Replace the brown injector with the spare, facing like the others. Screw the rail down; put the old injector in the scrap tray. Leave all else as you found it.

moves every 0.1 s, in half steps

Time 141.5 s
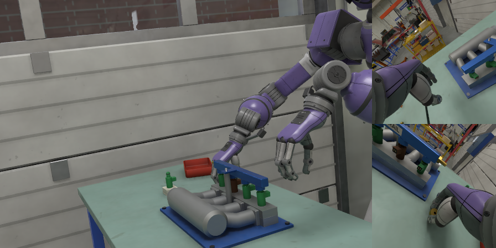C508 R521605581500600500408500461017t515531624i521562625m504565625r487559622e578547658 L553570479500600500592500539035t515478624i521429626m504428625r488428622e643553481

R500500500t500499500i500501500m500501500r500501500e495492503 Lt500498500i500501500m500502500
R500498500t500499500i500501500m500501500r500502500 Lt500495499i500503499
R500496500t500498500i500502500m500502500r500503500 Lt500501500i500499500
R502486501t500498500i500502500m500502500r500503500
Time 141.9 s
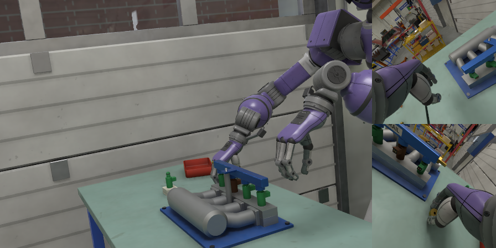C508 R521604581500600500408500461022t515529624i521565625m503567625r487561622e577546659 L553570479500600500592500539030t515475624i521431625m504430625r488429622e643553481

R500468500t500494500i500506500m500505500r500507500
R500440500m500503500r500509500
R498414501 L499500502
R500398500i500501501 L493500508
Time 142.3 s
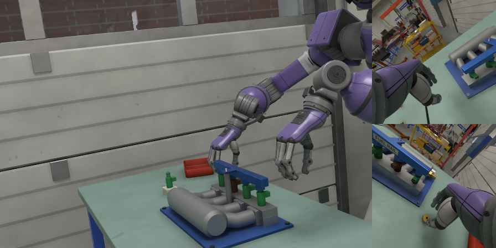C508 R521590582500600500408500461032t515523624i521570625m503570625r487570622e575542660 L552569479500600500592500539031t515476624i521430625m504430625r488429622e643553481

R500392494 L486500521
R495402474m501500500 L474500540
R490416449 L462500560
R486446421e457500421 L451502573
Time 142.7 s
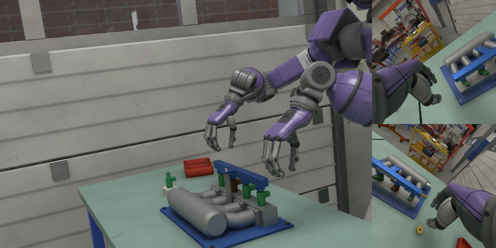C508 R520570574500600500408500461032t515523624i521570626m504570625r487571622e569538655 L546569489500600500592500539032t515476624i521430625m504430625r488429622e637553485

R483474401 L446502578
R484492393 L446502578
R486506398 L453508574
R490528426 L468526551500500500500
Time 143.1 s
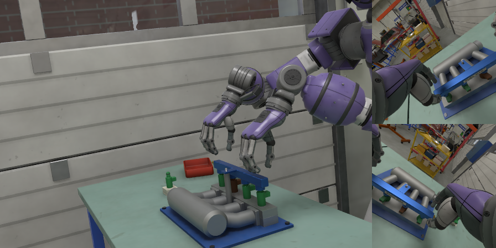C508 R517569552500600500408501461032t515523624i521570626m504571625r487571622e562540634 L535571505500600500592500539032t515476624i521430625m504430625r488429622e626552496

R494548457 L481542530
R497550482 L492540512
R497536495 L498528506
R500520500 L500516500
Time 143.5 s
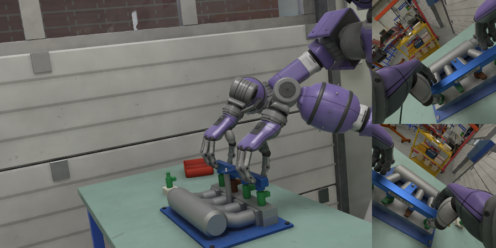C508 R516578549500600500408500461032t515523624i521570626m504570625r487571622e563543628 L534579508500600500592500539032t515476624i521430625m504430625r488429622e625555499

hold
hold
hold
R499504502t500503500i500496500m500497500r500496500 L500502500t500499500i500502500m500503500r500503500
R497506503498500499500t500508500i500490500m500491500r500491500 Lt500493500i500507500m500508500r500508500
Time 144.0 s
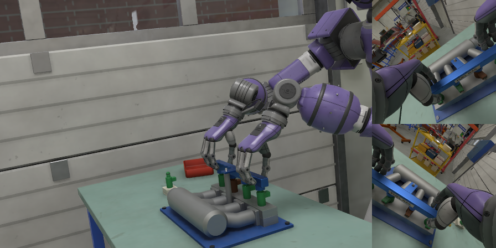C508 R516579549500600500408500461031t515524624i521569626m504570625r487570622e564544629 L534579507500600500592500539031t515476624i521430625m504431625r488430622e625555499

Rt500512500i500488500m500488500r500488500 Lt500489500i500511500m500512500r500512500
Rt500510500i500493500m500494500r500494500 Lt500490500i500510500m500505500r500505500
R500500500498500499500t500501499i500497499m500499499 L500496500498500499500t500502500i500502500m500500499
R500500500494500498500t502516494i499491496m500497497r501496499 L502490501494500498500t501487496i500506498m500504498r500503499
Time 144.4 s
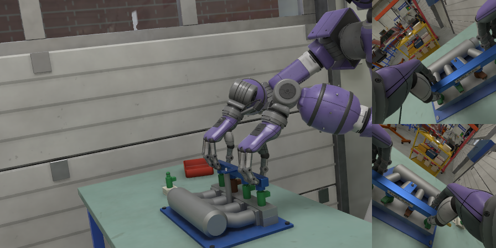C508 R516579549500600499408500461019t515528625i521562626m504562626r487562623e564544629 L534579507500600500592500539019t515472625i521438626m504437626r487437622e625555499

R500494500t503528488i499483493m500493496r501495498 L500484500t503473489i499513494m500509496r500505498
R502484501t505537483i499479491m500490496r501493498 L500480500t504463483i499519491m500512495r501506498
R500468500502500501500i499478491 L501472498502500501500t504465484i499519492
R500454500t504536484m500489496r501493497e485476495 L501464498504500501500t504465483i499520492m501512495e491484487
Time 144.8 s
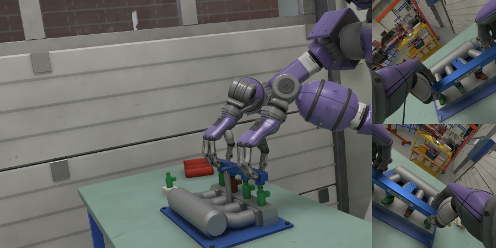C508 R516577549501600498408500461016t516530624i523561626m504561625r488561623e564544630 L534575507501600498592500539016t515469624i521439625m503438625r488438622e624553499

R501448498504500501500t504536483r500492497 L501462498504500501500e492476479
R502456499504500501500m501490496r500493497 L500464500t504465484e492474477
R500474500 L500478500502498501500r500506498e496482484
R500490500
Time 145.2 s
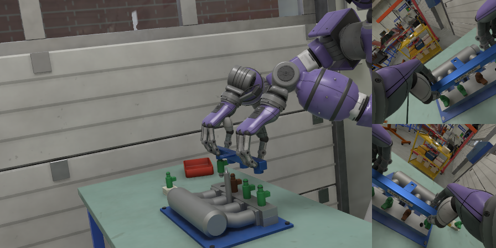C508 R516568549500600499408500460016t516530624i524560626m505561625r487561622e561539629 L534568507500600500592500539016t515469624i521438625m504438625r488438622e622549495

Rt503536484m500491496
hold
R502500501t503535485r501494498 L502498501
R511500505 L511498505
R524500511t502533485i496480491m500492496 L524500511
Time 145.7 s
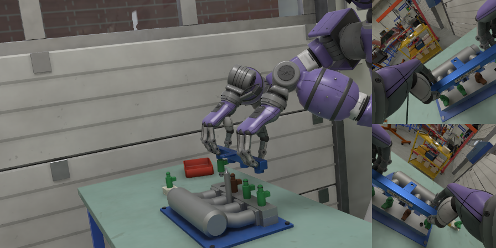C508 R517568549500600499408500461016t516530624i524560626m505561625r488561622e561539629 L534568508500600500592500539016t515469624i521439625m504438625r487438622e623549495

R548500520 L546502520500500500500
R567502526 L567504526
R580510513t503535484i496479491 L579510515
R579520492t503536483i496478490m500491496 L579518492
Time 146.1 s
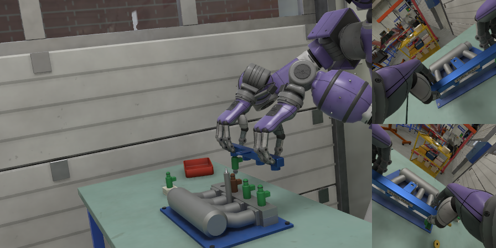C508 R530569553500600499408499461016t516530624i522560626m504561625r488561622e564542635 L547569512500600500592500539016t515469624i521438625m504438625r487438622e631555492

R573532465 L573532463
R562540445 L564540444
R550542442501502498500t506537483i504479491r501493497e509526447 L554542439
R542542450e509522455 L543542446499498498500
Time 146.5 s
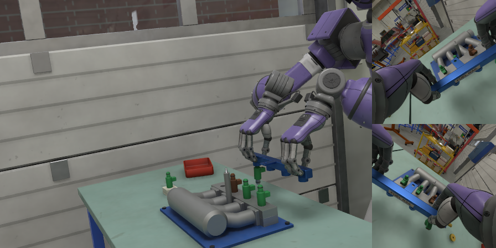C508 R544577543501600499408500460016t514530624i517560625m504561625r487561622e567549627 L561577502500600500592500538016t515469624i521438625m504438625r487438622e648559485

R524544469e514520475 L524544468
R510548488e514520494 L510548486
R502538499e512512503 L503538497
R499526502 L502526501
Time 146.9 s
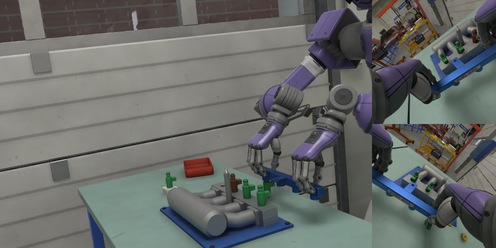C508 R547587539501600499408501461016t515530624i519560625m504561625r488561622e570553624 L565586498501600500592499539016t515469624i521439625m504438625r487438622e655561484

L500510500
R500504500
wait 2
Rt503528489i501484494m501493498r500496498 Lt503467485i499518493m500511496
Rt501510497i501494498m500498499r500498499 Lt503471488i499516494m500510497
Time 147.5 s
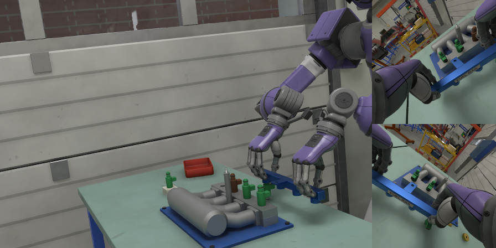C508 R547588539501600499408500461016t515530624i520561625m504561625r487561622e570553624 L565588498501600499592500539016t515469624i520438625m504438625r487438622e656562485

R499500502t500499500i499500500m500501500r500501500 Lt502474490i500514495m500509497r501505498
R500498500t500499500i499501500r500501500 Lt502476491i500513495m501508497
R500488500t500499500i499502500m500502500r500502500 Lt502477492i500512496r500504499
R500476500t500499500i500502500m500502500r500502500 Lt502478492m501507497
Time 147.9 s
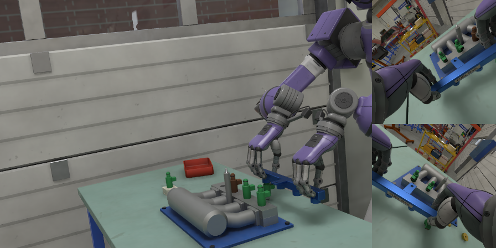C508 R547586539501600499408500461021t515527624i519563626m504563625r487563622e570553624 L565588498501600499592500539016t515470624i521438625m504438626r487438622e656562485

R500454500t500496500i500506500m500505500r500506500 Lt501479493i499511497
R496436499t500491500i501510500m500510500r500511500
R482434499i501510500m500510500r500511500 Lt501480493
R463442498i501506500
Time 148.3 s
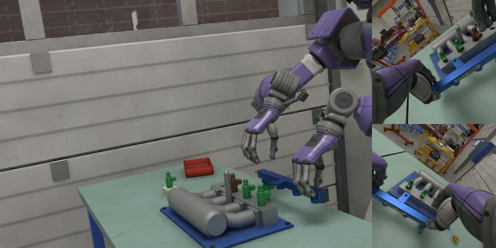C508 R544573539501600499408500461040t515519624i520574626m504574625r487575622e567549622 L565588498501600500592500539017t515470624i520438625m504438626r487438622e656562485

R439466495i501503500r500502500 Li500510496m500506498
R419486491502498501500e479470492
R417504490
R427520493 Lt501481494
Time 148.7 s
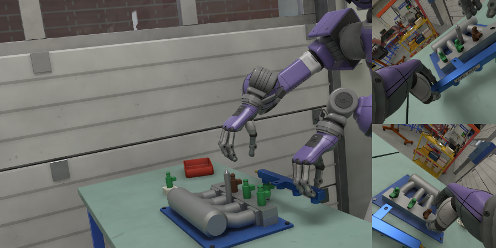C508 R528572537501600500408501460042t515518624i521575626m504575625r487575622e563543620 L565588498501600499592500539017t515470624i521438625m504438626r487438622e656562485

R451544496t500501500
R476564497
R492570498
R498562499499500502500
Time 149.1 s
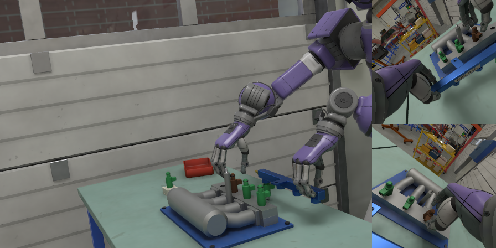C508 R523584537501600500408501460041t515519624i521575626m504575625r487575622e565546619 L565588498501600499592500539017t515470624i521438625m504438626r487438622e656562485

R502546501
R502528501
R500512500
hold
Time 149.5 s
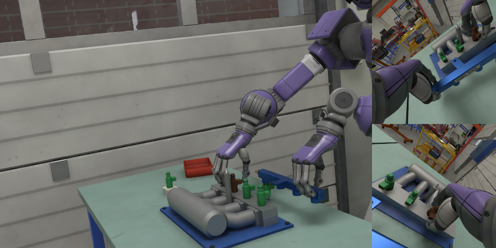C508 R523589537500600500408500460041t515519624i521575626m504575625r487575622e567549619 L565588498501600499592500539017t515470624i521438625m504438626r487438622e656562485

hold
R500502500t500503500i500496500m500497500r500497500
R500502500499500502500t500508500i500490500m500492500r500491500
Rt500512500i500487500m500488500r500487500
Rt500511500i500486500m500488500r500487500
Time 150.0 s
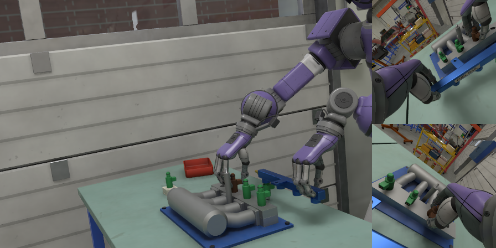C508 R523590537499600500408499460028t515524625i521568627m504567626r487565622e567549620 L565588498501600499592500539017t515470624i521438625m504438626r487438622e656562485

R500500500t501505499i500495499m500499500r500495500
R502500501t502518495i500489496m500498498
R502490501t503529489i499483493m501495496
R500472500t502524492i499485494m501495497e489486503
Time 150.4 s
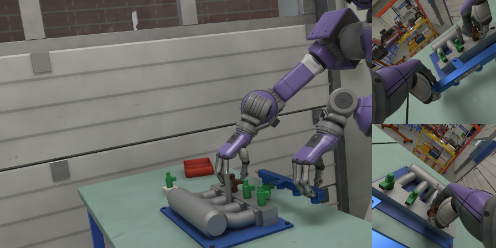C508 R523589537500600500408500460026t515527624i521569626m504568625r487562622e567549620 L565588498501600499592499539017t515470624i521438625m504438626r487438622e656562485

R500444500t502523492i499482494m501493497e483476501
R500422500t503525491i499479493m500491496e482470499
R499404504t503528489i499478492m500490496e480466496
R498418514504500501500t503530489i499477492e481468501
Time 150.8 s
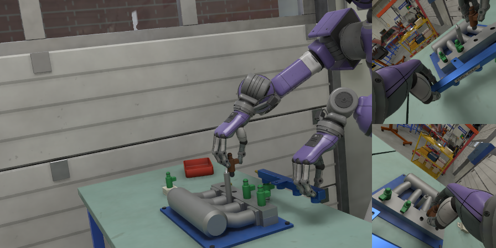C508 R523572537499600499408499460025t515527624i522568626m504567625r487562622e563544620 L565588498501600499592500539017t515470624i521438625m504438626r487438622e656562485

R494446536508500502500e486474521
R488478563513500506500t504527490i498479493m501492497e492482541
R481496586518500509500t504520494i497483495m501494498e497486560
R476502601522502511500
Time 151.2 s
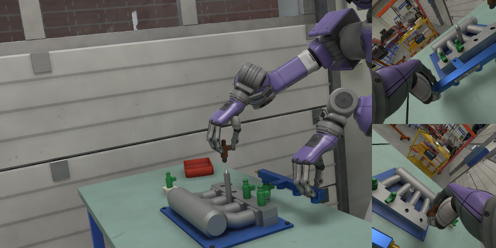C508 R520567553493599510408498460026t515527624i521568626m504567625r487562622e561539627 L565588498501600499592500539017t515470624i521438625m504438626r487438622e656562485

R477506608522502511500
R477508606522502511500t502521493
R477508608522502511500
R475506605522502511500
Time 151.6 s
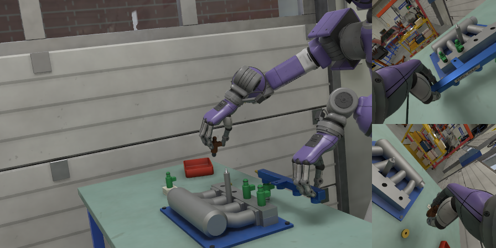C508 R514569577486595526408497461026t515526624i521568626m504567625r487562622e563536644 L565588498501600500592500539017t515470624i521438625m504438626r487438622e656562485

R475506607521500513500e520474575
R477508606521500513500e522470573
R477508608522502511500
R477508606522502511500
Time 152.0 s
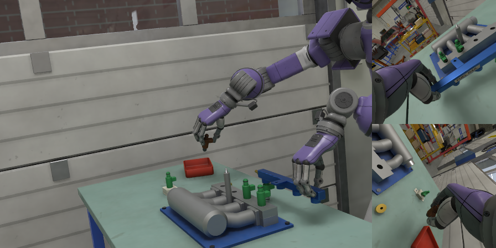C508 R509570600478588541408495461026t515526624i521568626m504567625r487562622e568531659 L565588498501600500592500539017t515470624i521438625m504438626r487438622e656562485

R475506605521502513500
R475508607521502513500 Li500509497r501505498
R476508610522502511500
R477512608522502511500
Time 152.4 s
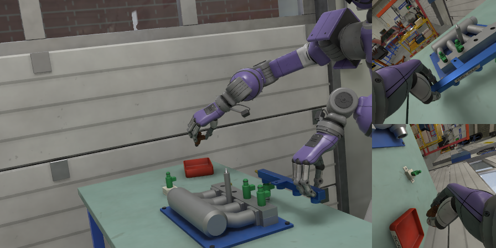C508 R503571624471579555408493461026t515526624i521568626m504567625r487562622e575525671 L565588498501600500592500539017t515470624i521438625m504438626r487438622e656562484

R477526600519502512500
R478544596518502509500
R484562577513500506500t501523493i500482494
R487572557507500504500
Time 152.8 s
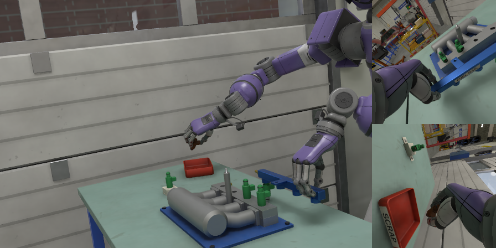C508 R499582643467570563408492461026t515527624i522568626m504567625r487562622e581522677 L565588498501600500592500539017t515470624i521438625m504438626r488438622e656562485

R493560531t502526491i499480493m500493498e502510499
R495540515t503529489i498479492m500492497
R498516506t504530488i498478492m501491497
R502506501t504523492i499482494m501493498
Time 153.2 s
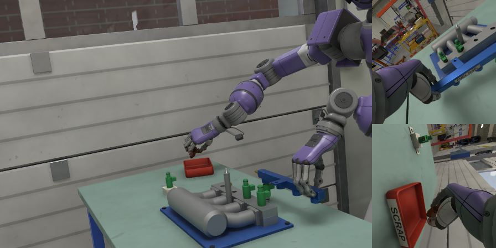C508 R498589646467569564408492461026t514527624i521568626m504567625r487562622e581524677 L565588498501600499592500539017t515470624i521438625m504438626r488438622e656562485

Rt503520494i499483495m501494498
hold
R500502500t503521494
R500510500
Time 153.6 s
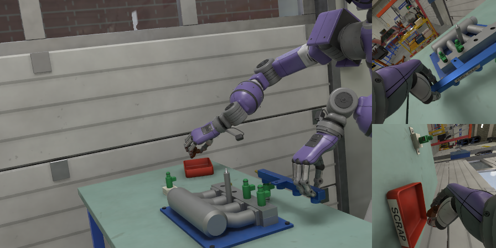C508 R498590646467569564408492461026t514526624i521567626m504567625r487562622e581524677 L565588498501600499592500539017t515470624i521438625m504438626r488438622e656562485

R500524500
R501540498
R500550500
R500542500
